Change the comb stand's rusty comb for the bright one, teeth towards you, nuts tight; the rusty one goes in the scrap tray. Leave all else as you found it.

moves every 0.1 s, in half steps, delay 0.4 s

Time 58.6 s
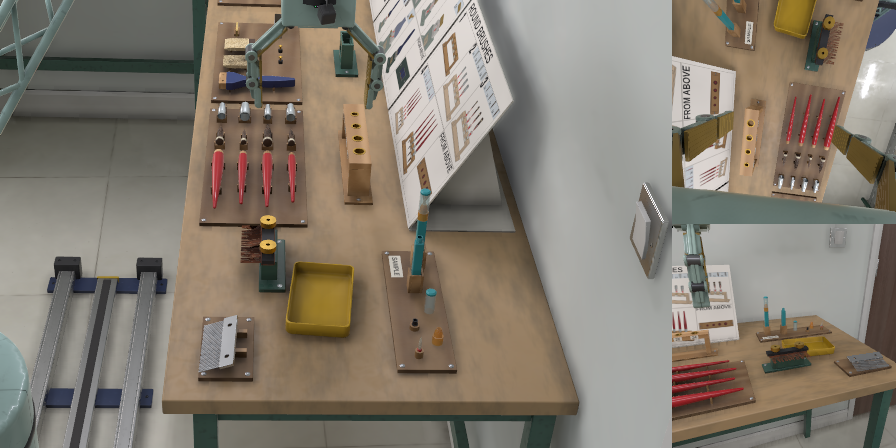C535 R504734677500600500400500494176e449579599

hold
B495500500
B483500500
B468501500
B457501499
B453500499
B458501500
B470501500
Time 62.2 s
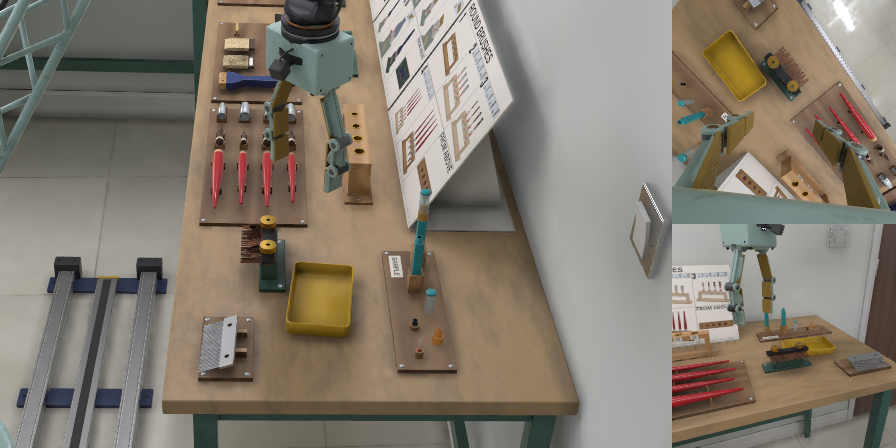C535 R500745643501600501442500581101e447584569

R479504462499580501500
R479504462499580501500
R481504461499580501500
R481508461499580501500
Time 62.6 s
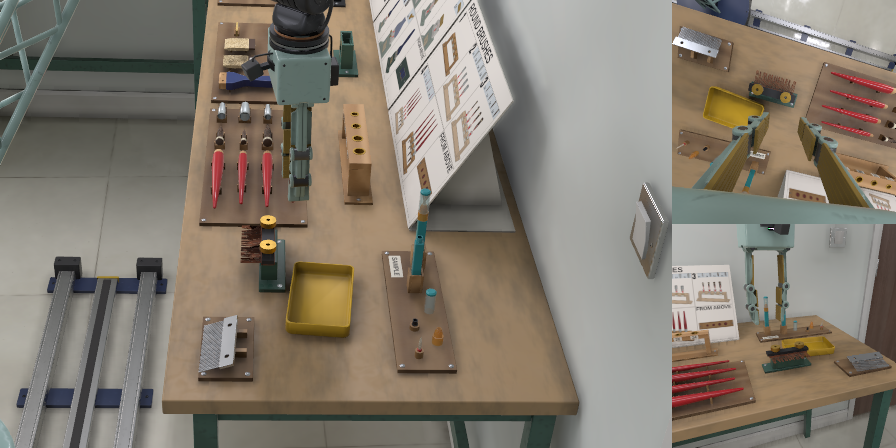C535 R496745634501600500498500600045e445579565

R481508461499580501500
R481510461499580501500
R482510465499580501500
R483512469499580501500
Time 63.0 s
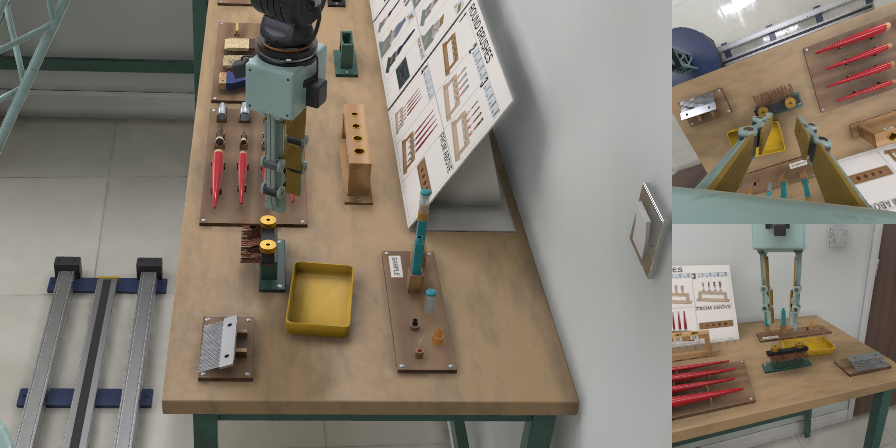C535 R492747626500600501555499583046e443576561

R487514474499580501500
R492514480499578501500
R494514487499578501500
R497512494500580500500
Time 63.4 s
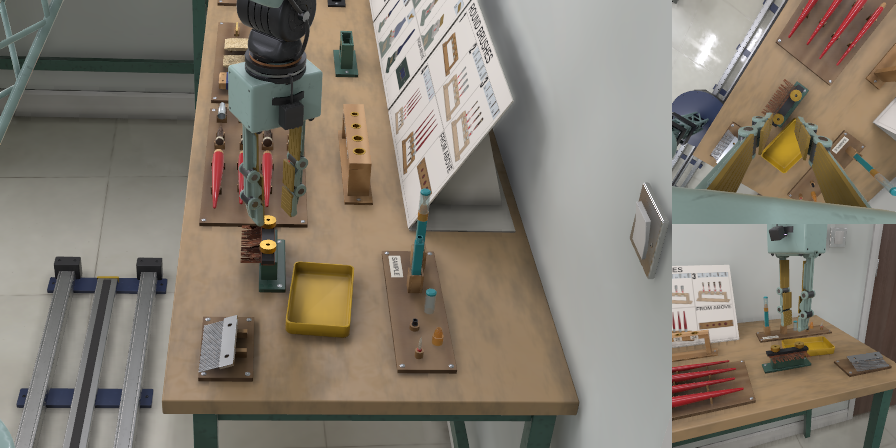C535 R488749618500600500593500537046e442574558

R499510499500576500500
R499506499500546500500
hold
hold
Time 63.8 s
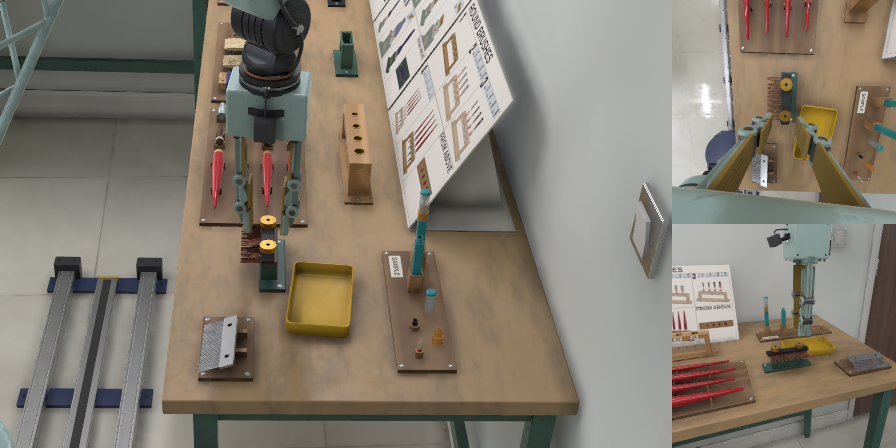C535 R487752615500600500598500478046e442574558

R500500500499500501500
hold
hold
R504518504
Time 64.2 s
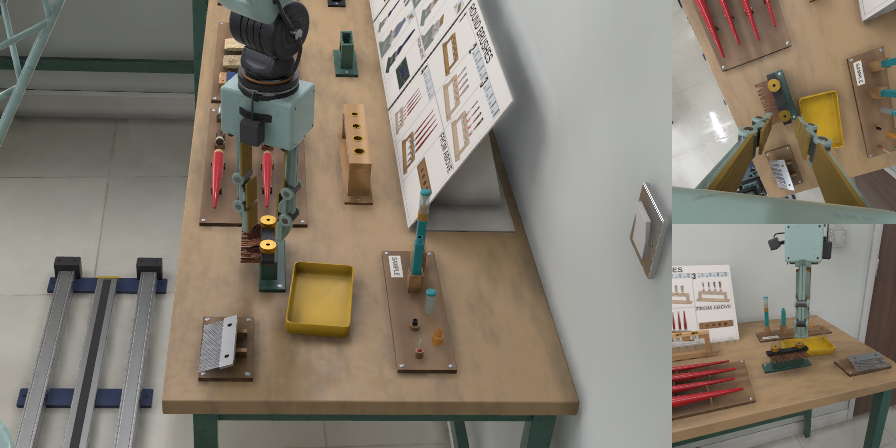C535 R486753615500600500591500459046e443574558

R507534510
R505540509
R500528503
R500518500
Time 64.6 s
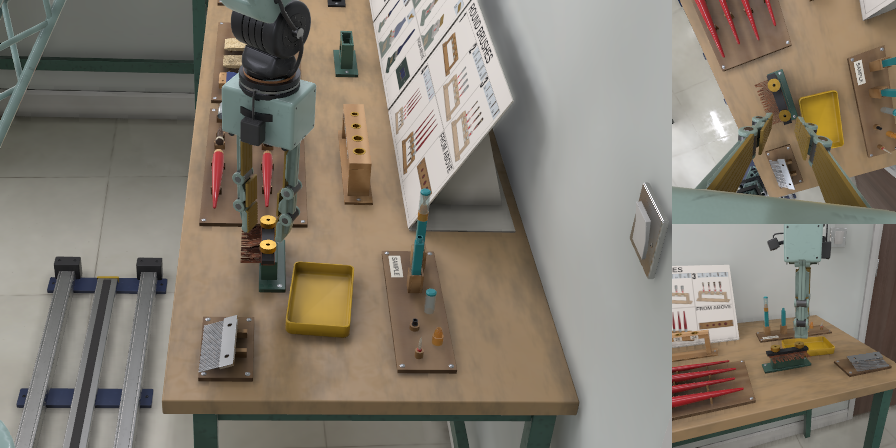C535 R487754615500600500591500458046e444575559

R500516500501500499500
R500510500
R500508500
hold
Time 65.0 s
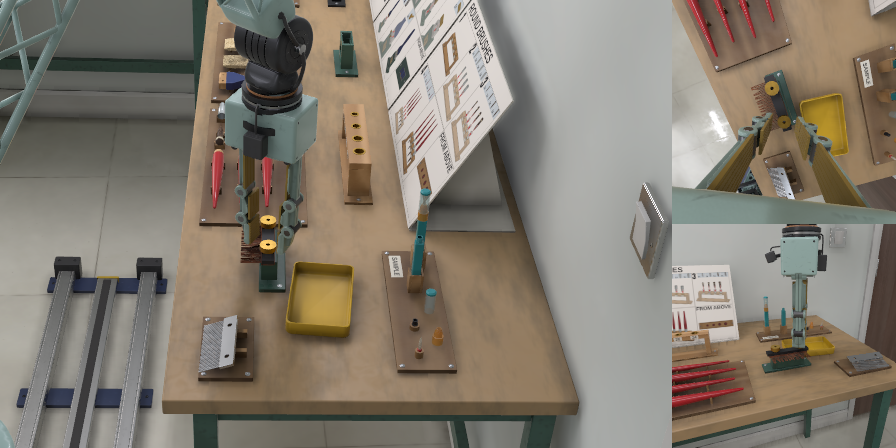C535 R487761616499600500591501458046e447579563

hold
R500500500
R500500500500500500469
hold
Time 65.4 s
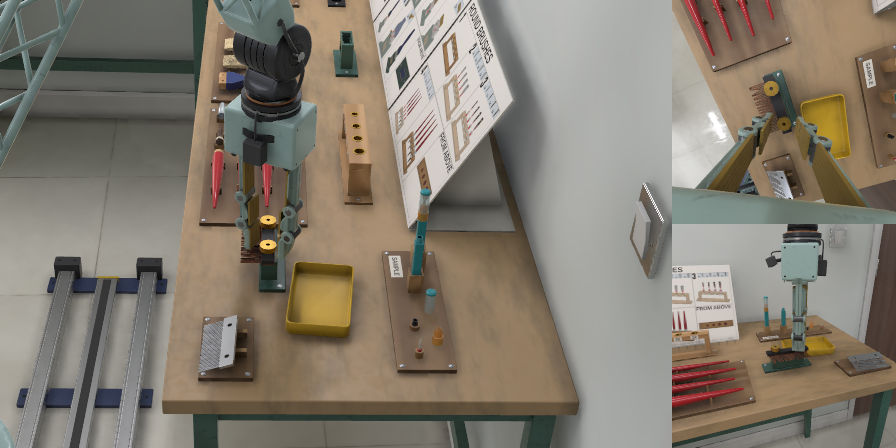C535 R487763616500600500591500458046e447580564

hold
hold
hold
hold
hold
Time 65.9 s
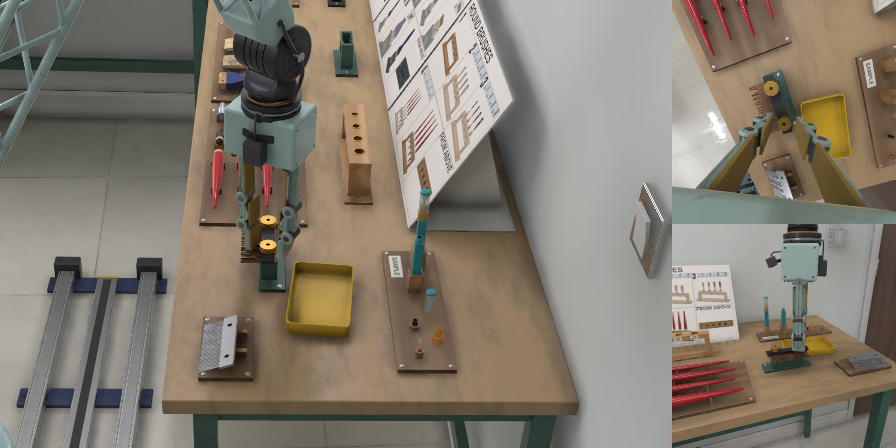C535 R487762616500600500591500458031e447580564

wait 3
R500500500500466500500
R500500500500430500500
R500500500500418500500
R500500500500418500500
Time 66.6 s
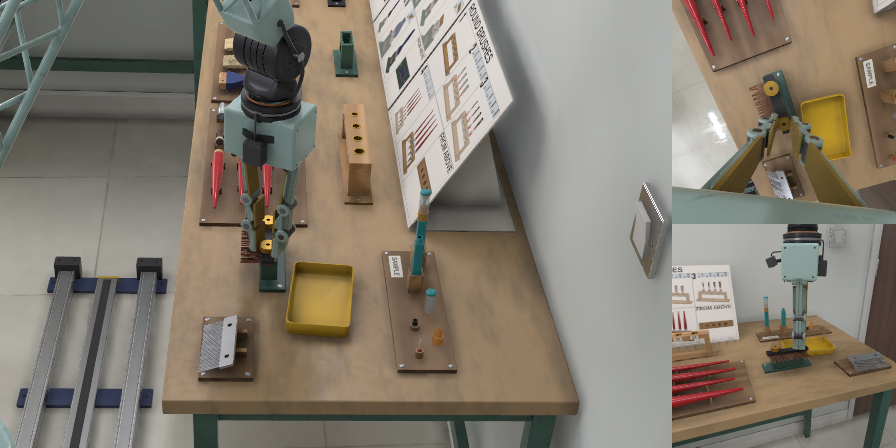C535 R487762616500600500591500458026e447580564

R500500500500418500500
R500500500500418500500
R500500500500418500500
R500500500500418500500
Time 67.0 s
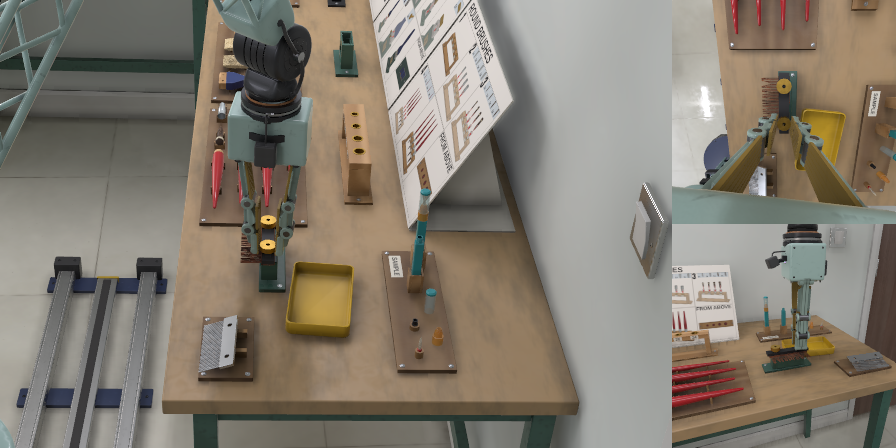C535 R487762616500600500600500505026e447580564

R500500500500418500500
R500500500500418500500
R500500500500418500500
R500500500500418500500
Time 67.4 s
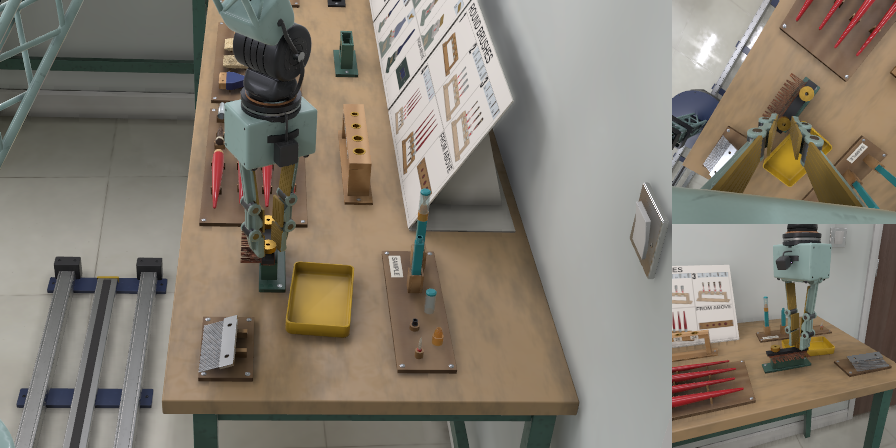C535 R487762616500600500578500563026e447580564

R500500500501418499500
R500500500500418500500
R500500500500418500500
R500500500500418500500
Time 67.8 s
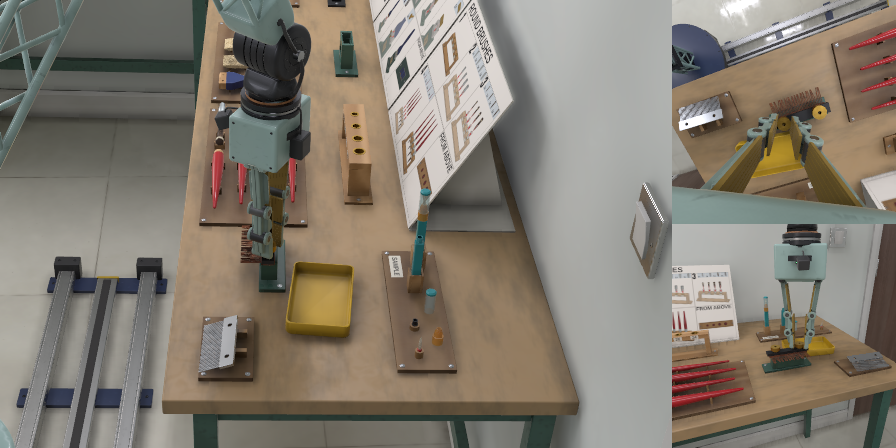C535 R487762616500600500527500596026e447580564

R500500500500418500500
R500500500500416500500
R500500500500418500500
R500500500500418500500
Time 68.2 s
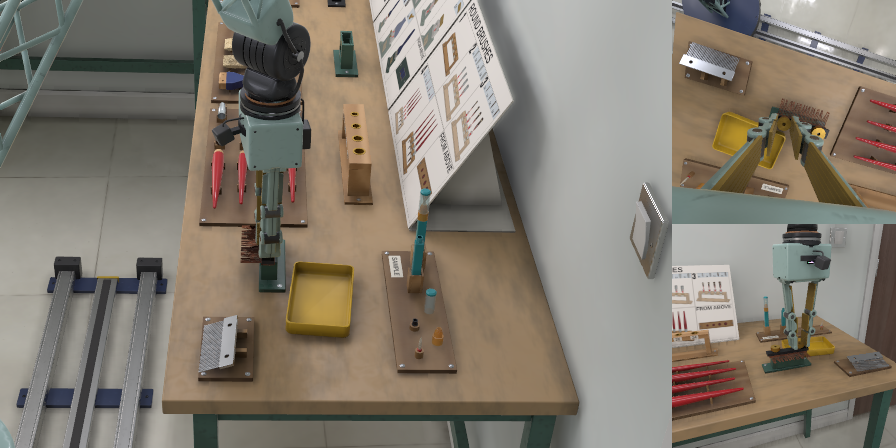C535 R487762616500600500466500594026e447580564

R500500500500418500500
R500500500500418500500
R500500500500418500500
R500500500500418500500
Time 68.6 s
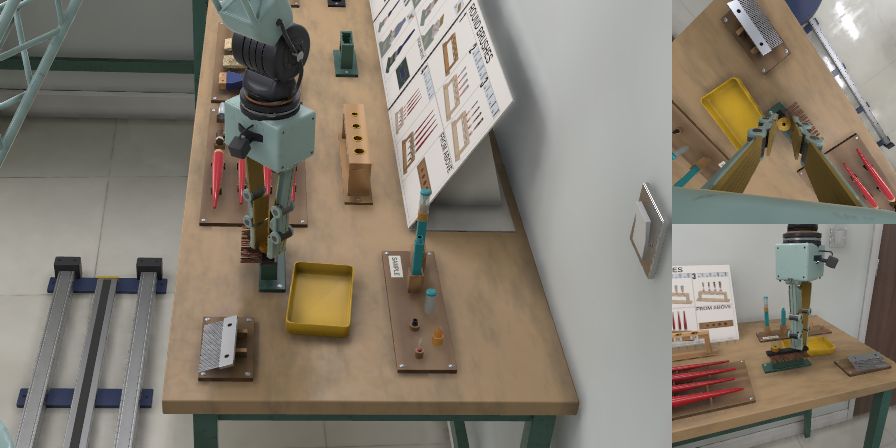C535 R487762616500600500417500556026e447580564

R500500500500418500500
R500500500500418500500
R500500500500418500500
R500500500500416500500
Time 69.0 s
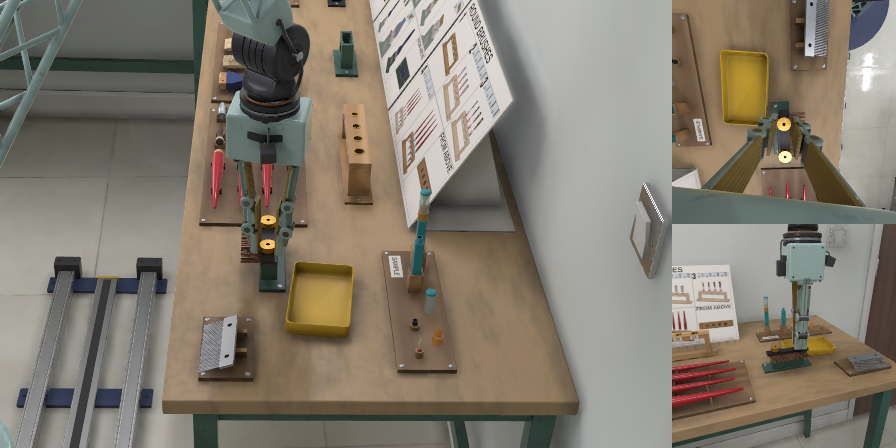C535 R487762616500600500400500498026e447580564

R500500500500418500500
R500500500500418500500
R500500500499418501500
R500500500499416501500
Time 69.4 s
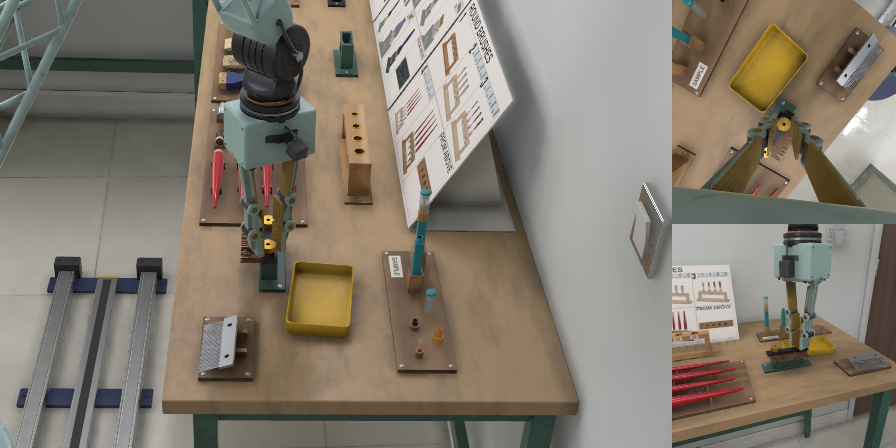C535 R487762616500600500420500440026e447580564

R500500500500418500500
R500500500500418500500
R500500500500418500500
R500500500500418500500
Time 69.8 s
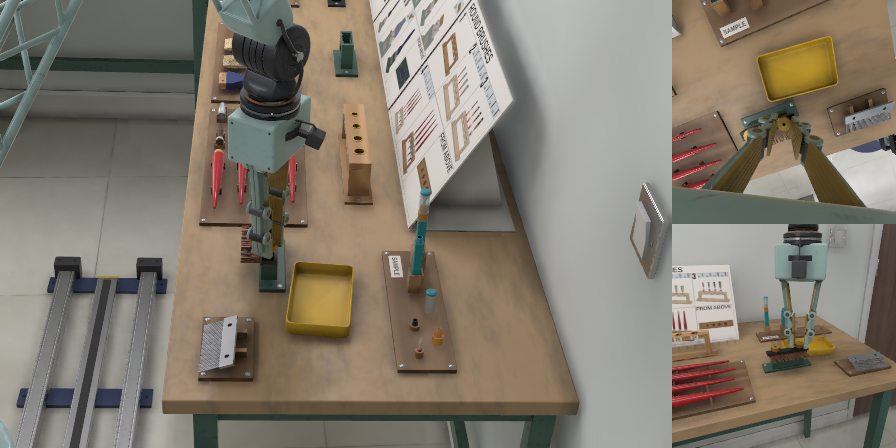C535 R487762616500600500470500405026e447580564

R500500500500418500500
R500500500500436500500
R500500500500470500500
R500500500500492500500
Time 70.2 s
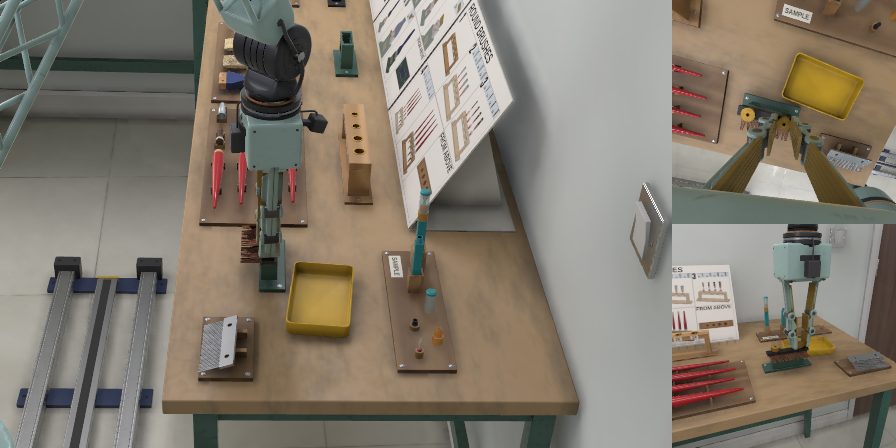C535 R487762616500600500531500405026e447580564

hold
hold
R500500500500504500510
R500500500500514500508
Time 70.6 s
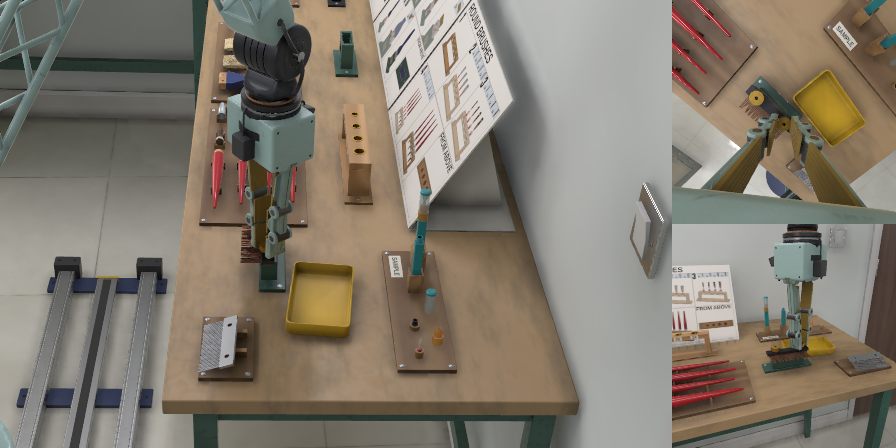C535 R487762616500600500563500423026e447580564

R500500500500540500500
R500500500500566500500
R500500500500580500500
R500500500500582500500
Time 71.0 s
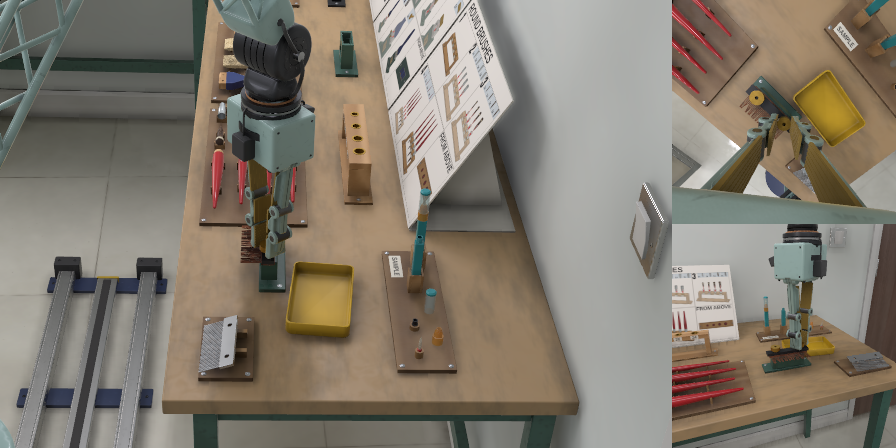C535 R487762616500600500562500422026e447580564

R500500500500580500500
R500500500500580500500
R500500500500582500500
R500500500500582500500
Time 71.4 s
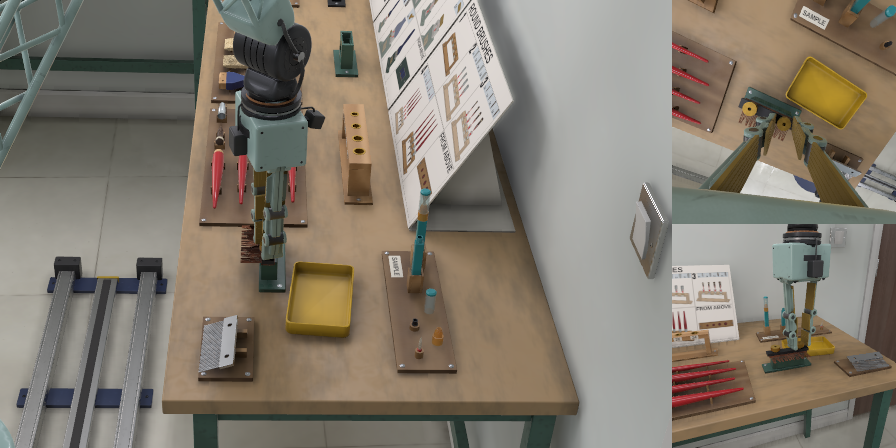C535 R487762616500600500517500402034e447580564

R500500500500580500500
R500500500500580500500
R500500500500580500500
R500500500500580500500
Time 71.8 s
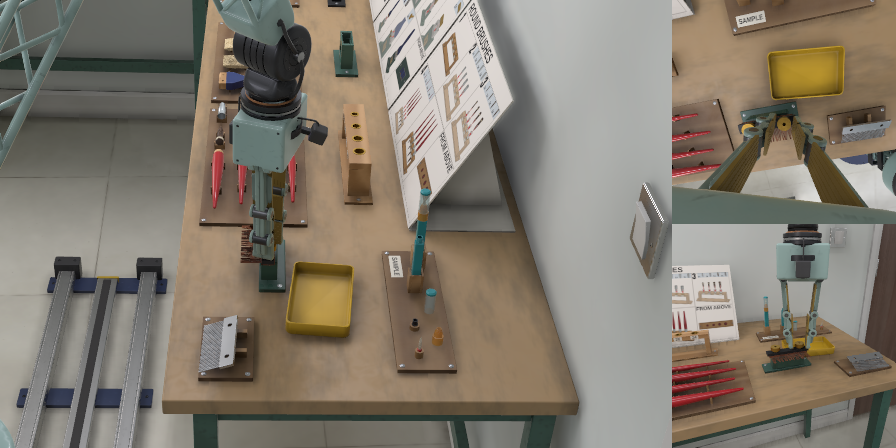C535 R487762616500600500457500410034e447580564

R500500500500582500500
R500500500500582500500
R500500500500580500500
R500500500500580500500
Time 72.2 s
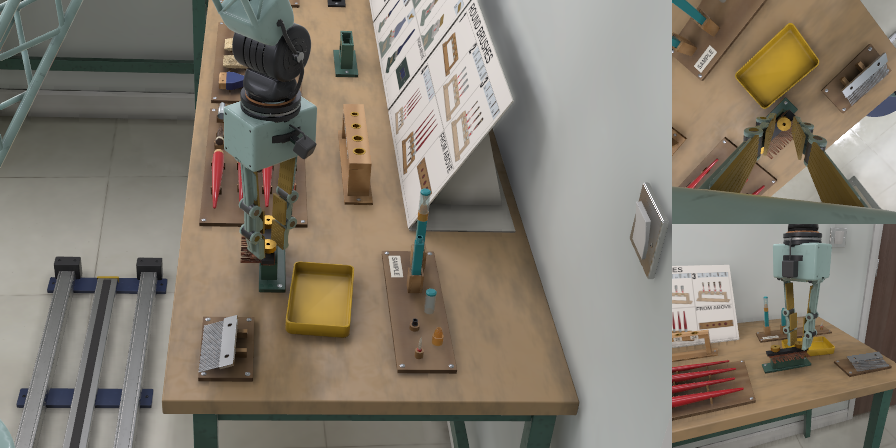C535 R487762616500600500413500450034e447580564

R500500500500582500500
R500500500500580500500
R500500500500580500500
R500500500500580500500
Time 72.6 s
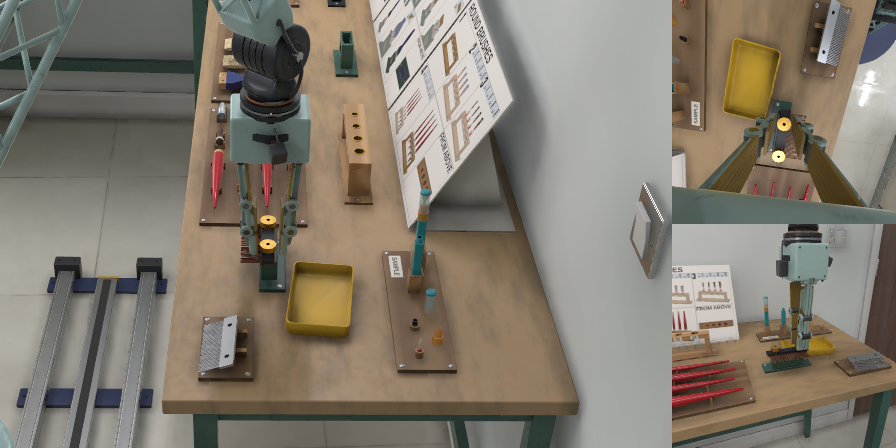C535 R487762616500600500400500509034e447580564

R500500500501582501500
R500500500501580501500
R500500500500580500500
R500500500500580500500
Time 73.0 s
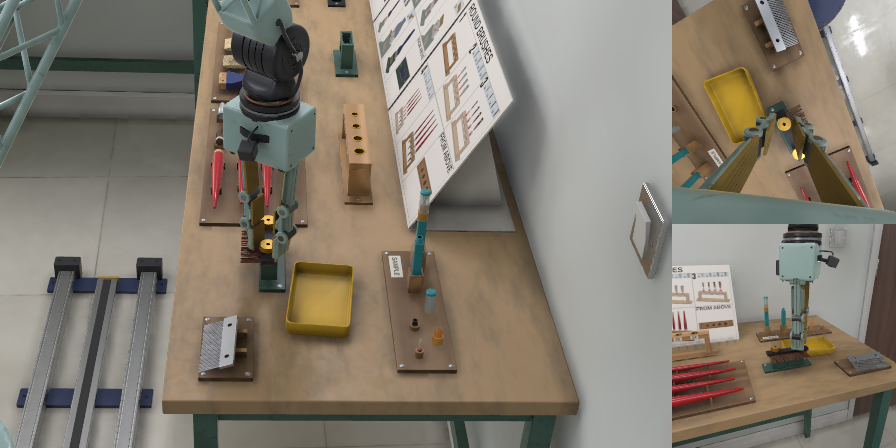C535 R487762616501600500424500564034e447580564

R500500500500582500500
R500498500500582500500
R499500501500580500500
R500500500500580500500
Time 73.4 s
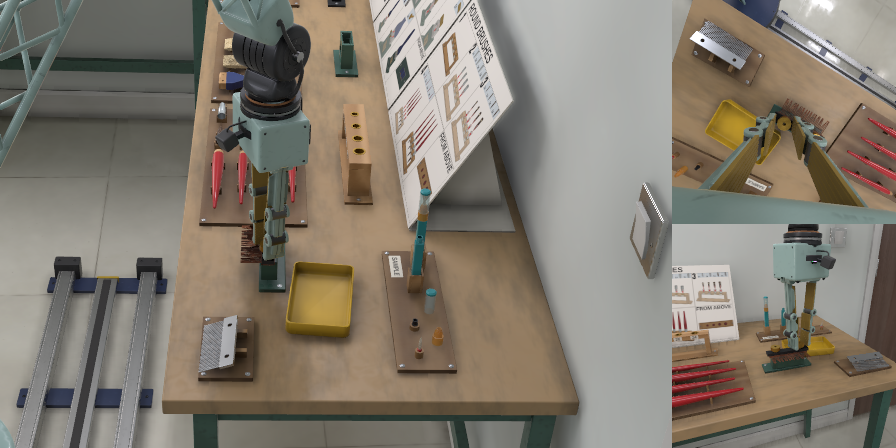C535 R487762616500600500474500597034e447580564

R500500500500580500500
R500500500500580500500
R500500500500582500500
R500500500500574500481
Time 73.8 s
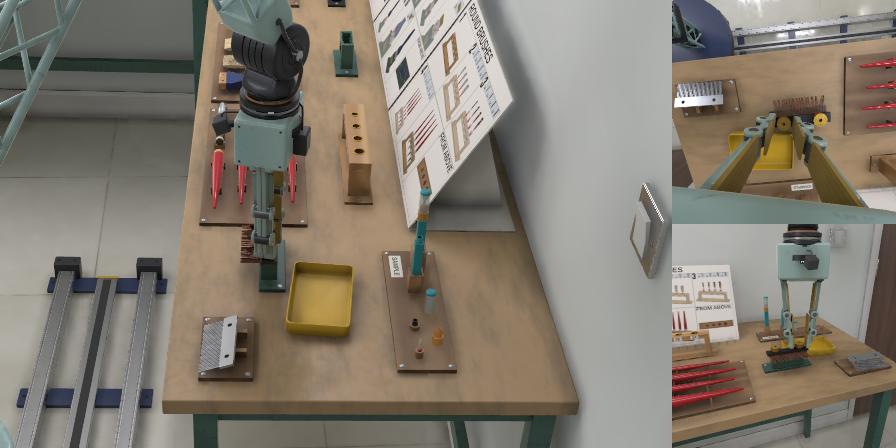C535 R487762616500600500535500594034e447580564

R499500499500548500500
R500500500500512500500
R500500500500468500500
R500500500500434500500
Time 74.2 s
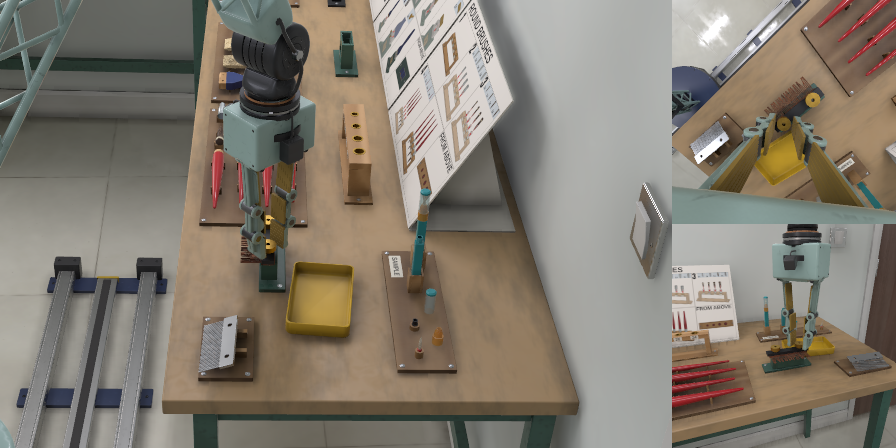C535 R487762616500600500582500557034e447580564

R500500500500418500500
R500500500500416500500
R500500500500418500500
R500500500500418500500
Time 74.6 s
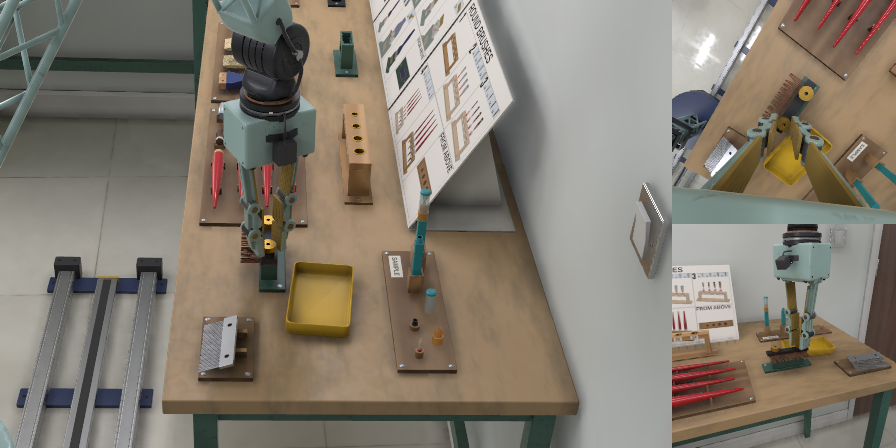C535 R487762616500600500580500559025e447580564

R500500500500418500500
R500500500500418500500
R500500500500418500500
R500500500499418501500
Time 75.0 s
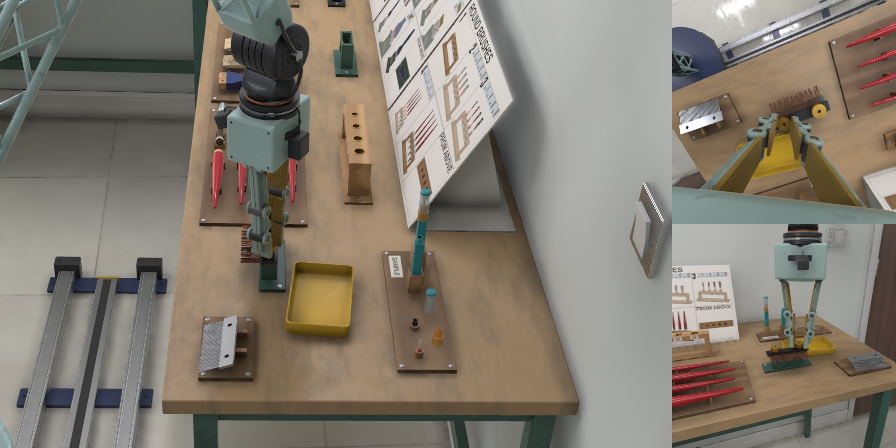C535 R487762616501600500531500595025e447580564

R500500500500418500500
R500500500500418500500
R500500500500418500500
R500500500500418500500
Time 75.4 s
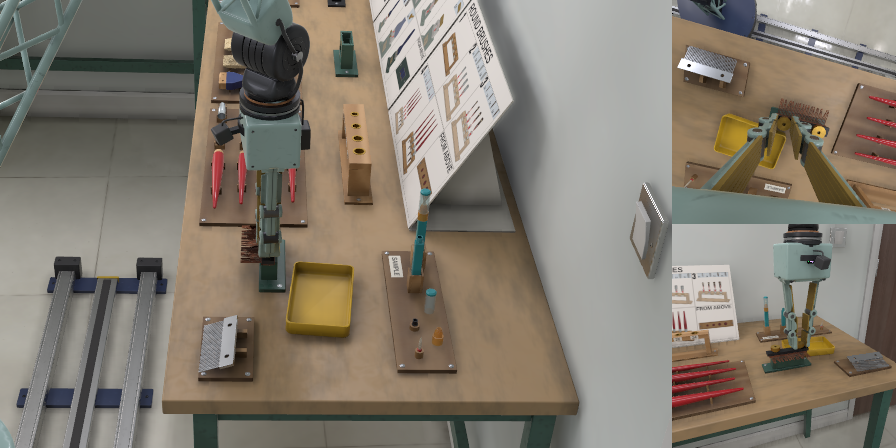C535 R487762616500600500469500595025e447580564

R500500500500418500500
R500500500500418500500
R500500500500418500500
R500500500500418500500
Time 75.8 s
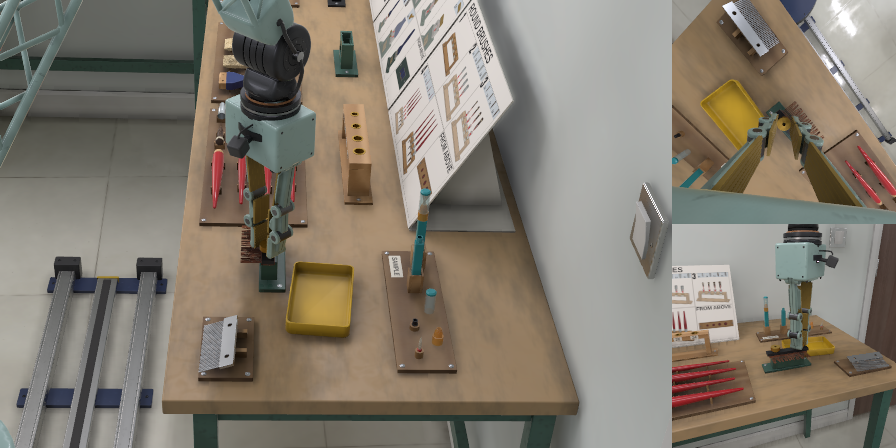C535 R487762616500600500420500560025e447580564

R500500500500418500500
R500500500500418500500
R500500500500418500500
R500500500500418500500
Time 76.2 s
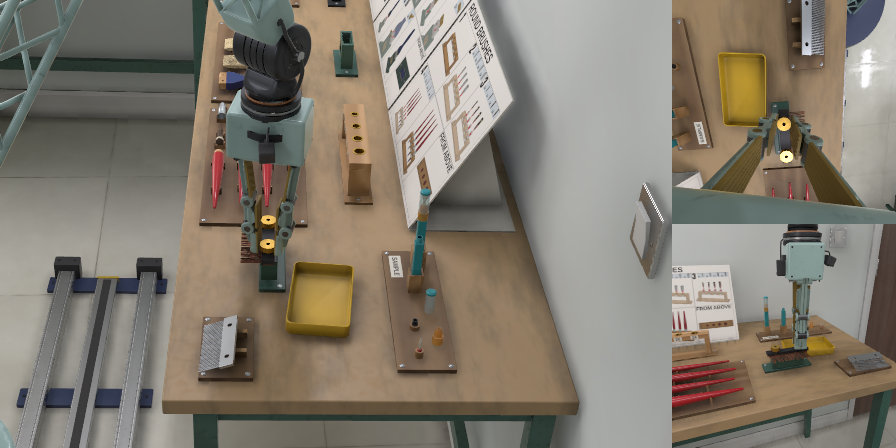C535 R487762616500600500400500502025e447580564

R500500500500418500500
R500500500500418500500
R500500500500418500500
R500500500500418500500
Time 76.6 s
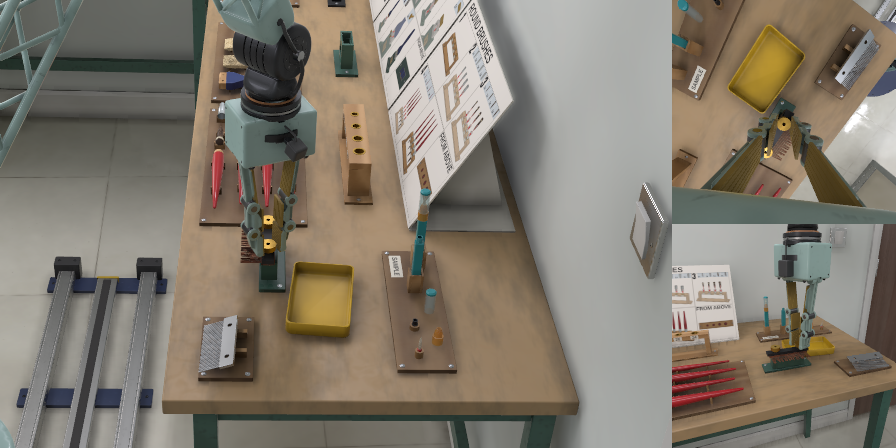C535 R487762616500600500418500443025e447580564

R500500500500418500500
R500500500500418500500
R500500500500418500500
R500500500500418500500
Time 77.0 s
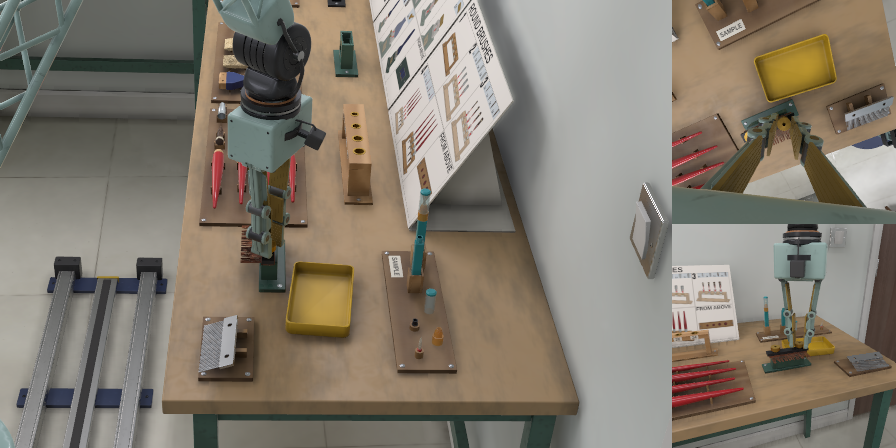C535 R487762616500600500466500406025e447580564

R500500500500418500500
R500500500500428500500
R500500500500458500500
hold
